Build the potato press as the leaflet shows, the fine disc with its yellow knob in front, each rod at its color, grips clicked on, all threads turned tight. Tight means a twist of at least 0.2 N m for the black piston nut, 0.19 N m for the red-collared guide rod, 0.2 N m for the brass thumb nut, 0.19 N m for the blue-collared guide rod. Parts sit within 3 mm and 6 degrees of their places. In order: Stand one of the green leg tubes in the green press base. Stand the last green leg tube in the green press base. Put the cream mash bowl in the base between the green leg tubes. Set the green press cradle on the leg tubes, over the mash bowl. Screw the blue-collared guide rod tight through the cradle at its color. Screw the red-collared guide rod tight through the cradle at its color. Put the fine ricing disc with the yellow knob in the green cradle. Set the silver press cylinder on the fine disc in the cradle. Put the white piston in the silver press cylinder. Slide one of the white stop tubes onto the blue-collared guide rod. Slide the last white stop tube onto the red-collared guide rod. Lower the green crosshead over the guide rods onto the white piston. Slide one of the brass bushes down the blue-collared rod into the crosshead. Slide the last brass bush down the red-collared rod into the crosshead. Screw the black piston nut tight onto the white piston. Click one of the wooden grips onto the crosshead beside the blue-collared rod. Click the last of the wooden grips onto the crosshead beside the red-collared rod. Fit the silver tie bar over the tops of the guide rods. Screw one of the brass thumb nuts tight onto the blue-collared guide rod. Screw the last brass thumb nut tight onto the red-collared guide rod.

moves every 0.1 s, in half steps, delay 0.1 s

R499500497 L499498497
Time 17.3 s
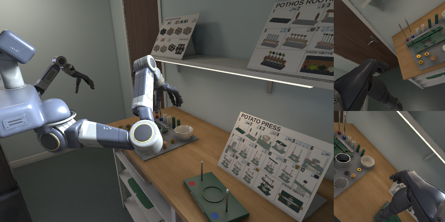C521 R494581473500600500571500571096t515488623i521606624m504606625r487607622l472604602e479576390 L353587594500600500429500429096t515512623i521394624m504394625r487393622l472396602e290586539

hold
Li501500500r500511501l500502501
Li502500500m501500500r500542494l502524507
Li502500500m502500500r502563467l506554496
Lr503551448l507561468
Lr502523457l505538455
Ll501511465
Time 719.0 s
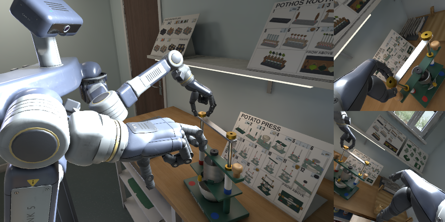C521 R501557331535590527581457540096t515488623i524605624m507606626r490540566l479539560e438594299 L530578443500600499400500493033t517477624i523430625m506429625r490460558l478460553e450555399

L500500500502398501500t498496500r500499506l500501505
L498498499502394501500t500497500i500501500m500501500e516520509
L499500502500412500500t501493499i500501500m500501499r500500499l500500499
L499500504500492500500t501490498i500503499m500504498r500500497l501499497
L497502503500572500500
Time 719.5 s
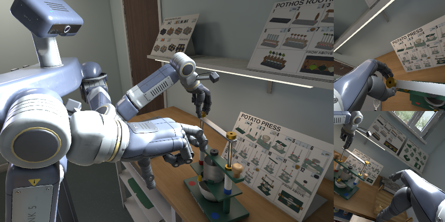C521 R501557331534590527581457540096t515488623i524605624m507606626r490540566l479539560e438594299 L531578442500600500446500416026t514473624i523433625m506432625r491460565l478461558e450564399

L494502504498602499500t501489497i500505499m500506498r500500497l501499497e475476486
L494500506500604500500r499500497
Re499504502 L498500508500602500500i499504499l500500498e523462507
L500500506500602500500t497492498r500500497l500500498e541458518
L498500506499604497500l500500498
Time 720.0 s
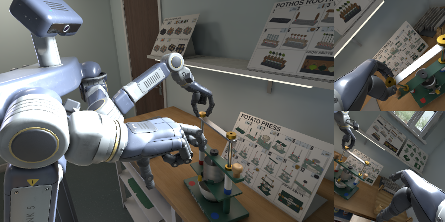C521 R501557331535590527581457540096t515488623i524605624m507606626r490540566l479539560e438594299 L530578442499600500400499493023t518472624i524435625m506433625r490460560l479460554e452555400

L498500506499612497500
L500500506498616499500t496490497m500505499r500499498l500499498e581450562
L500500506498618499500e574436570
L500498506497574497500t498494499i500502500m500503500r500500499l500500499
L501498504499480497500t500499500i500501500m500501500r500501501l500501501
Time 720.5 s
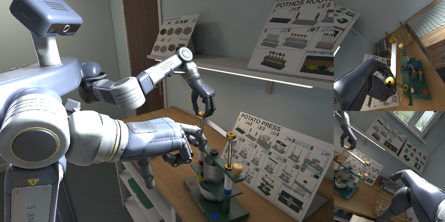C521 R501557331535590527581457540096t515488623i524605624m507606626r490540566l479539560e438594299 L530578442499600501442499582023t517472624i523435625m506433625r490459557l478459551e468542413

L501500503500410500500t500502500i500499500m500499500
L497498501500386500500t500502500i499498500m500497500e431556440
L497498503501386498500t500503500i499496500m500496500
L499498504501392498500t500503500
L499498502501398498500t498500500i501500500m500501500r499500508l501501507e451552476
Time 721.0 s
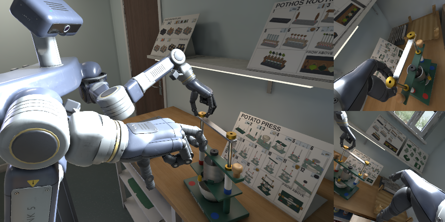C521 R501557331535590527581457540096t515488623i524605624m507606626r490540566l479539560e438594299 L530578443499600500401499510031t517476624i523431625m506429625r491460558l478460552e452555400

L497498501500400500500t498494499i500503500m500503499r499500507
L498498499500400500500t498499500i500501500m500501500r500499506
L498500499500396500500t499499500m500501500
L500500500500394500500t501495499i500501500m500502500r500500499l500500499e529516516
L499502502500456500500t501490498i500504499m500504499r500500497l500500497
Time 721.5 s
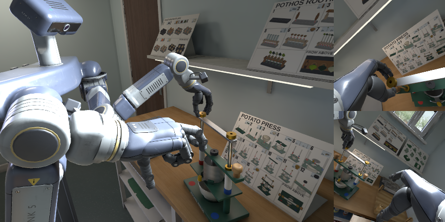C521 R501557331535590527581457540096t515488623i524605624m507606626r490540566l479539560e438594299 L530578442500600499428499430029t514475624i523431625m506431625r490460566l479461559e448565399

L499502504500546500500t501489498i500505499m500505499l501500497e484492491
L494500504497594501500i500504499r500500497l501499497
L494500506500604500500t500490498m500504499r500500497
L496502507501604498500i499503499m500505498l500500498
L498500506500604500500t498492498i499504499r500500497l500500498
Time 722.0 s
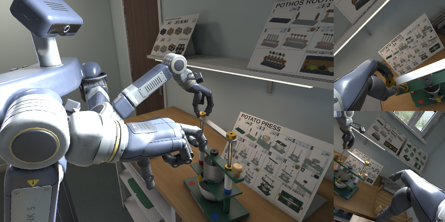C521 R501557331535590527581457540096t515488623i524605624m507606626r490540566l479539560e438594299 L530579442499600500406499467023t517471624i524434625m506432625r490460561l479460555e448559398

L500500506500606500500l500500498
L500500506498612499500t497492498r500499497l500499498
L500500506498616499500
L500500506498618499500e575442567
L500500506496606499500t496491497m500504499r499499498l500499499e557436563
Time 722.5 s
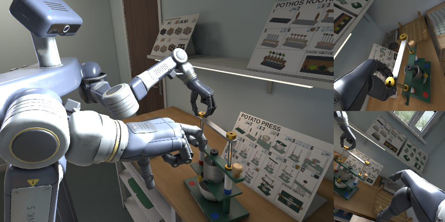C521 R501557331535590527581457540096t515488623i524605624m507606626r490540566l479539560e438594299 L530579442499600501417498556023t517472624i523434625m506433625r490459558l479460552e463549407

L501498504497564497500
hold
L501498503498504499500r500498499l500499499
hold
hold
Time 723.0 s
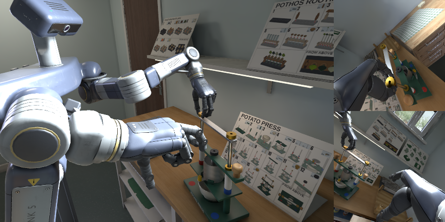C521 R501557331535590527581457540096t515488623i524605624m507606626r490540566l479539560e438594299 L530579442499600500455500589023t516472624i523434625m506433625r490457556l478458551e470541416

L503500503500452500500t497494499i500502500m500503499
L501498503500402500500t499498500i500501500m500501500r500501500
L499498502501384498500t500501500i500499500m500499500
L499498502501384498500t501502500i499498500m500498500
L499498504500390500500t501503500i499497500m500496500
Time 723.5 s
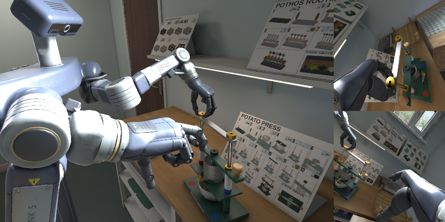C521 R501557331535590527581457540096t515488623i524605624m507606626r490540566l479539560e438594299 L530579442499600500408499539027t515474624i524433625m506431625r490458556l478458551e456549402

L497498503500396500500t500501500i500499500m500501500r500501505l501502504
L497498501500400500500t500497500i500501500r500502510l501503509
L498498499500400500500t500492499i500503500m500505499r500501507l501502507
L498500499500398500500t500488497i500505499m500505498r500500501l500500501e497536501
L498500499500394500500r500500497l501500497
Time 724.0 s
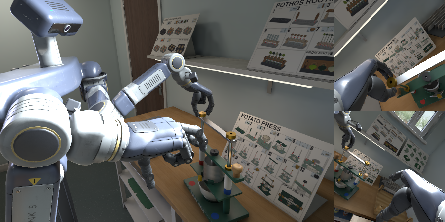C521 R501557331535590527581457540096t515488623i524605624m507606626r490540566l479539560e438594299 L530578443500600499417499444026t514474624i523433625m506433625r490459564l479461558e447563398

L500500500500424500500t503489498i500505499m500504499r500500497l501500498
L501502503500510500500t504491498r500500497l501499498
L499502502499582502500l500500498e478484489
L497502501499604502500t504489497r500499497l500500498
L499502502500604500500t503489498i499504499l500500498
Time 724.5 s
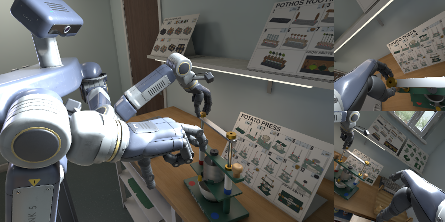C521 R501557331535590527581457540096t515488623i524605624m507606626r490540566l479539560e438594299 L530578442500600499424499434024t514473624i524434625m506434624r490459560l479460554e448563398

L499502502500602500500
L500502500500600500500t501490498i499505499r500499498l500499498
L500502500498604499500
L497502501498612499500
L497502501500616500500e576446563
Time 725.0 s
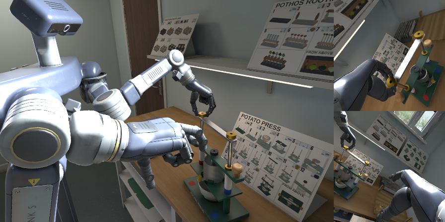C521 R501557331535590527581457540096t515488623i524605624m507606626r490540566l479539560e438594299 L531578443499600500407499537024t515473624i523433625m506435624r490458556l478459551e460549405

L497502501500616500500m500502500r499499499l500499500e568438569
L497502501498556499500t500495499i500502500m500501500
L496502501497462501500t499500500i500499500m500499500r500501500l500501500
L494500500499402502500t499502500i500498500m500498500r501501501l500501500e440544440
L492498498500384500500t500503500i500497500m500496500
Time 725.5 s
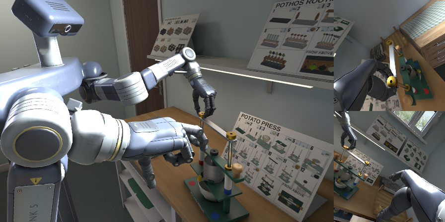C521 R501557332534590527581457540096t515488623i524605624m507606626r490540566l479539560e438594299 L531579443500600500432500573025t515473624i524432625m506435625r490457556l478459551e466542410

L494498498500386500500t501503500i500496500m500496500
L497498501500392500500t501503500m500497500
L498498506500396500500t500498500i500501500m500500501r499502509l501502508
L499500504500398500500t500493499i500504500m500503500r499501508l501501508
L499500502502398501500t500496500i500503500m500502500r499501507l501501507e490540499
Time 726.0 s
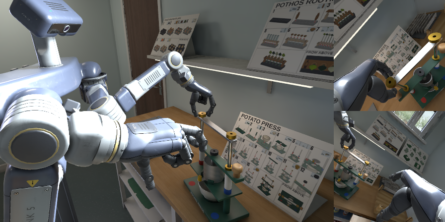C521 R501557331535590527581457540096t515488623i524605624m507606626r490540566l479539560e438594299 L530578442499600499402499479033t515477624i524428625m506429625r491459559l478460553e449558398

L499498502502394501500
L499498502502400501500t501495499i500502499m500502499r500500499l500500499
L499500504502474501500t501490498i499504499m500504499r500500497l500500497e509504505
L497502503500560500500t501489497l501500497
L494500504498598499500i500503500m500505499r500500497l501499497e475478486
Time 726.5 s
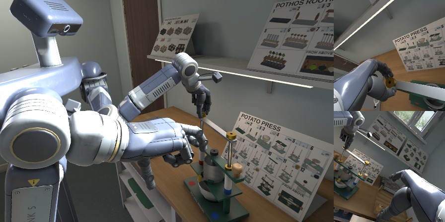C521 R501557331534590527581457540096t515488623i524605624m507606626r490540566l479539560e438594299 L531579442499600499436499423025t515473624i523434625m506432625r490460563l479461557e448564399

L494500506501602498500r500500497
L498500508501602498500t499491498i500504499l500500498
L500500506500604500500t498491498r500499497l500500498
L500500506500608500500t497491498l500500498
L500500506500612500500
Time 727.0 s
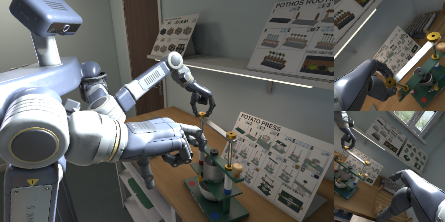C521 R501557331535590527581457540096t515488623i524605624m507606626r490540566l479539560e438594299 L530579442499600500401499510024t517472624i524434625m507433625r490459559l479460554e455553401

L500500506498614499500i499502500r500499498l500499498e579454560
L500500506498616499500e572440568
L500500506498582499500t498494499i500501500m500502500l500500499e546452551
L501498504498490499500t500499500i500501500m500501500r500501501l500501501
L499500502500414500500t500501500i500500499m500499500
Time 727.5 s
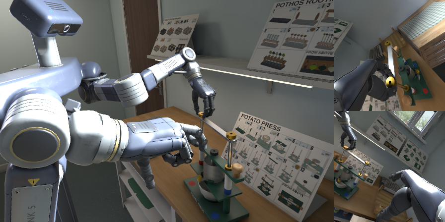C521 R501557332535590527581457540096t515488623i524605624m507606626r490540566l479539560e438594299 L530579443500600500442500582025t517473624i524433625m507433625r490458557l478460552e467542411

L496500501500386500500t499503500i500499500m500497500
L496498501500386500500t500503500i500497500m500496500
L497496501500392500500t500503500i500497500m500496500
L497498501500398500500t498497500i500502500m500504500r500500508l501500507
L499500502500400500500t499494499m499503500r500500507l501500506e463550484
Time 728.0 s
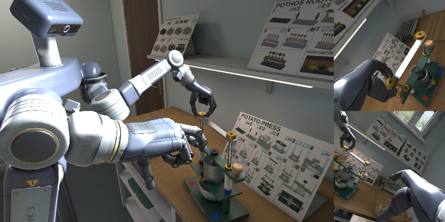C521 R501557331535590527581457540096t515488623i524605624m507606626r490540566l479539560e438594299 L530578442500600499400500503032t517477624i524430625m507429625r490459558l478460553e451554399

L499500502500398500500t499496500i500502500r500500506l501500505
L498498499499396502500
L500498500501394503500t501493498i499501499m500502499r500500499l500500499
L499500504502448501500t501489497i499504499m500504498r500500497l500500497
L496504505500538500500m500505498e482492490
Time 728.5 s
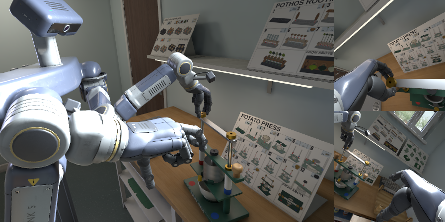C521 R501557331535590527581457540096t515488623i524605624m507606626r490540566l479539560e438594299 L531578442500600499442499418026t515473624i524433625m506431625r490460566l479461559e450564399

L494502504499592502500t502490498m500505499r500500497l501499497
L494500506500602500500r500500497
L496502507500602500500t499492498l501499498
L498502506500602500500t497492498i500504499r500500497l500500498e534460513
L500502506500604500500l500500498
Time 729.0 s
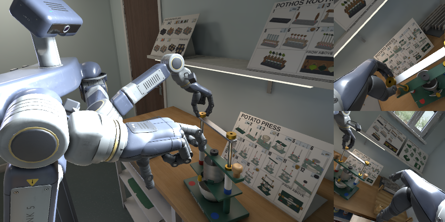C521 R501557331535590527581457540096t515488623i524605624m507606626r490540566l479539560e438594299 L530579442499600499404499473023t518471624i524433625m506433625r490460561l479460555e448558398

L500502506499610497500
L500502506499614497500t496492498r500499498l500499498e575444554
L500502506498618499500e576442565
L501500504498614499500e571450572
L501500504498574499500t496491498i499502500r499499499l500499499
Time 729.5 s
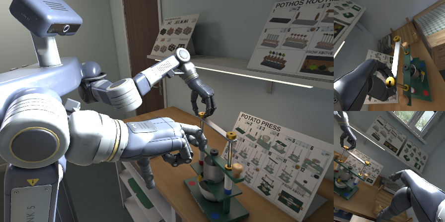C521 R501557331535590527581457540096t515488623i524605624m507606626r490540566l479539560e438594299 L530579442499600501436499577023t517472624i524434625m506433625r491459557l479459552e469542413

L501500504
L501500503499506497500
Lt495492498r500499499
hold
L503500505498496499500t497493498m500503499
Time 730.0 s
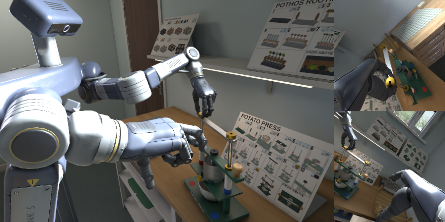C521 R501557331535590527581457540096t515488623i524605624m507606626r490540566l479539560e438594299 L530579442500600500455499589023t516472624i524434625m506433625r490458556l478458551e471541415

L501502503500456500500t499497500i500501500m500501500
L501500503500410500500t500501500i500499500m500499500r500501501
L499500502500388500500t501502500i500498500m500498500
L497498503500384500500t501503500i500497500m500497500
L496496501501390498500t501503500i500496500m500496500
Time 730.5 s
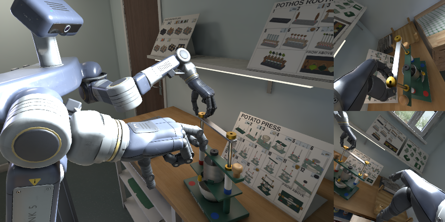C521 R501557331534590527581457540096t515488623i524605624m507606626r490540566l479539560e438594299 L531579443498600500409499541028t516475624i524432625m506431625r490459557l478458551e457549403

L498496499501396498500t499500500i500499500m501500500r500500502l500501502
L498498499500398500500t499496500i500502500m500502500r500501509l501503509
L499500502500400500500t499492498i499505499m500504499r500501507l501502507
L499500502502398501500t500498500i500501500m500501500r500501506l500501506e501538504
L500500500502394501500t501495499i500501500m500502500r500500501l500500501
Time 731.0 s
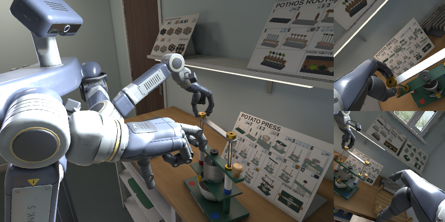C521 R501557331535590527581457540096t515488623i524605624m507606626r490540566l479539560e438594299 L530579442500600499416499446027t514474624i523433625m506432625r490460564l479461558e448564398

L499500502500418500500t502491498i500503499m500503499r500499498l500500498
L499502504500502500500t501490498i499505499m499506498r500500497e497494497
L497502503500576500500r500500497
L494500504498602499500t501489498r500500497l501499498
L496500507498602499500t499490498l501499498
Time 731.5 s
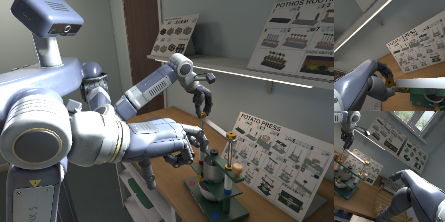C521 R501557331535590527581457540096t515488623i524605624m507606626r490540566l479539560e438594299 L531579442499600499419499441023t517472624i523434625m506432625r490460562l479461557e447562398

L498500508501602498500i500504499m501505498r500500497l501499498e526468511
L498500506501602498500t497491497l500500498e544460521
L500500506500604500500t496491497r500499497l500500498
L500500506498612499500e574444550
L500500506499616497500m500505499l500499498e577446561
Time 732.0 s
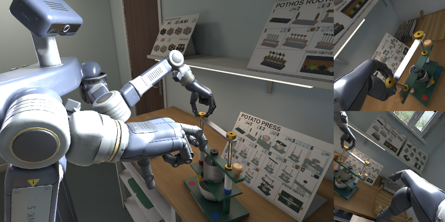C521 R501557331535590527581457540096t515488623i524605624m507606626r490540566l479539560e438594299 L530579442498600500403498524023t517472624i524434625m507433624r490459559l479460553e456552402

L500500506499618497500e569440567
L501498504498564499500t498495499i500501500m500502500
L501498504498470499500t500501500i499500500m500500499l500501501
L499498502498406499500t500502500i500499500m500499500
L497498501500386500500t500503500i500498500m500498500
